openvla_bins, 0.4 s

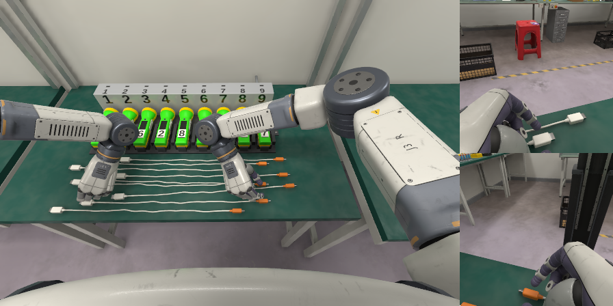R 87 105 600, 62 45 65, 1 82 -58, 14, tips 15 25 124, 16 64 125, 6 44 74, -10 40 66, -21 39 60. L -415 107 599, -62 46 64, -1 -82 57, 17, tips 15 -25 125, 16 -69 126, 6 -44 75, -10 -40 66, -21 -39 59. Base. Head 0 55. Camera 606, 0 -57 -82

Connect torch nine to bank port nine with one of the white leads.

128 128 129 128 128 128 0 128 127 129 127 133 130 128 128 129 128 128 130 128 127 128 128 129 129 128 128 128 15 128 118 126 128 136 126 128 128 127 128 128 127 128 128 127 128 128 128 128 128
